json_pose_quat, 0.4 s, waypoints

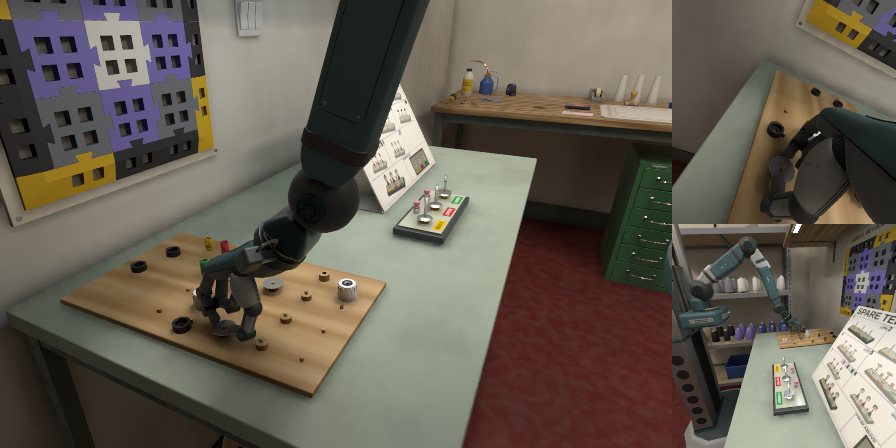R 610 29 14, 9 26 -96, 94 -34 0, 13, tips 17 26 107, 17 66 108, 6 43 70. Base. Camera 316 395 375, 32 -85 -42, -93 -36 0
{"arm": {"position": [0.610, 0.029, 0.014], "rotation": [0.079, -0.811, -0.569, -0.113], "gripper": 0.013, "thumb": [0.017, 0.026, 0.107], "index": [0.017, 0.066, 0.108], "middle": [0.006, 0.043, 0.070]}, "base": [0.000, 0.000, 0.000]}

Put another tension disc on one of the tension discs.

{"arm": {"position": [0.610, 0.028, 0.032], "rotation": [0.078, -0.812, -0.568, -0.112], "gripper": 0.000, "thumb": [0.017, 0.028, 0.105], "index": [0.018, 0.061, 0.106], "middle": [0.006, 0.043, 0.065]}, "base": [0.000, 0.000, -0.001]}
